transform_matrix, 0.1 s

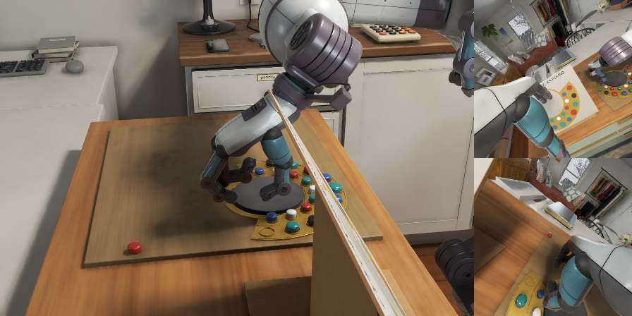R 750 253 48, 0 -1 -100, 100 -2 0, 19, tips 24 30 134, 26 84 135, 9 54 89. L 508 526 321, 0 0 -100, -100 0 0, 119, tips 21 14 152, 30 -130 154, 6 -130 154. Base. Camera 858 1010 479, -11 -90 -43, -99 13 -2
right matrix: 0.016 1.000 -0.001 0.750 1.000 -0.016 -0.008 0.253 -0.008 0.000 -1.000 0.048; gripper: 0.019; thumb: 0.024 0.030 0.134; index: 0.026 0.084 0.135; middle: 0.009 0.054 0.089
left matrix: 0.000 -1.000 0.001 0.508 -1.000 0.000 0.000 0.526 0.000 -0.001 -1.000 0.321; gripper: 0.119; thumb: 0.021 0.014 0.152; index: 0.030 -0.130 0.154; middle: 0.006 -0.130 0.154
base: 0.000 0.000 0.000

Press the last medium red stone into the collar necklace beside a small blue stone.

right matrix: -0.150 0.989 -0.001 0.792 0.989 0.150 0.001 0.250 0.001 -0.001 -1.000 0.049; index: 0.026 0.085 0.135; middle: 0.008 0.054 0.092
left matrix: 0.001 -1.000 0.000 0.508 -1.000 -0.001 0.000 0.527 0.000 0.000 -1.000 0.321
